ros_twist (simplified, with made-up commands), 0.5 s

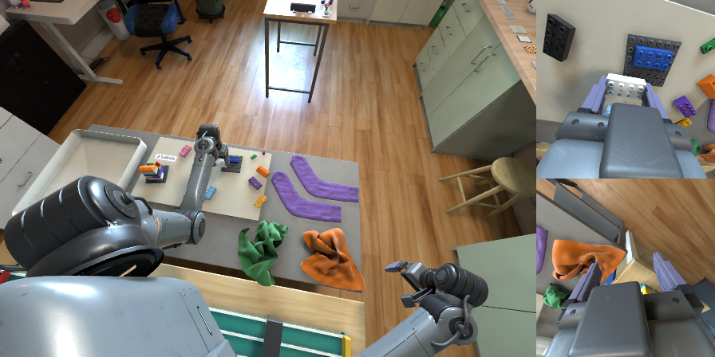R 530 -210 194, 0 0 -100, 0 -100 0, 94. L 312 586 74, 0 0 -100, 71 -70 -1, 62. Base. Head 53 64. Camera 197 50 910, 26 35 -90, 80 -60 0

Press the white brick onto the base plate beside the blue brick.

right_twist: {linear: {x: 0.000, y: 0.000, z: 0.000}, angular: {x: 0.00, y: 0.00, z: 0.00}}
right_gripper: {position: 0.094}
left_twist: {linear: {x: 0.070, y: -0.035, z: -0.051}, angular: {x: 0.00, y: 0.01, z: 0.10}}
left_gripper: {position: 0.052}
cmd_vel: {linear: {x: 0.000, y: 0.000}, angular: {z: 0.000}}
head: {pan: 0.00, tilt: 0.00}
